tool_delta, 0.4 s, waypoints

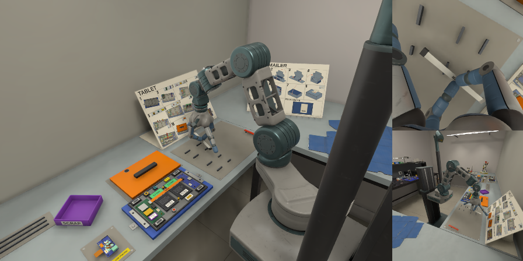R 1 609 924, 0 100 1, -45 -1 89, 160, tips 0 -127 135, 8 0 142, 0 131 131, -8 0 143. Base. Camera 1473, -2 52 86, 100 4 0

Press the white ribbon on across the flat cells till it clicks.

R581418499501501436500t500501500i498500499m500500500r502500499 B500500500
